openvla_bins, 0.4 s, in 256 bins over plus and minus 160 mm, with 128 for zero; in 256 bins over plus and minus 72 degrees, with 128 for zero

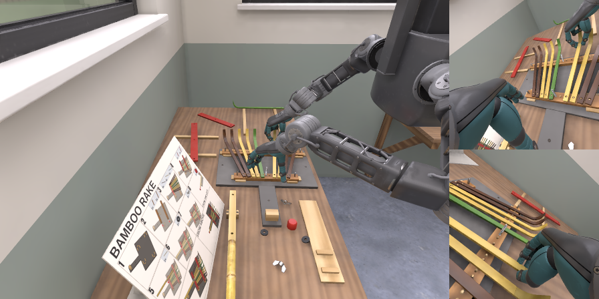R 226 -47 1218, 2 82 57, -99 -6 13, 8, tips 15 35 124, 24 58 125, 6 58 125, -10 42 56. L 144 70 881, 0 84 54, 69 39 -61, 96, tips 15 12 123, 21 -106 124, 4 -106 125, -13 -107 122. Base. Camera 650, 0 -84 -54

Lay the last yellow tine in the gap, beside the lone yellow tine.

128 132 130 126 128 128 0 128 128 128 128 128 128 128 128 128 128 128 128 128 128 128 128 128 128 255 128 128 128 128 128 128 128 128 128 128 128 128 128 128 128
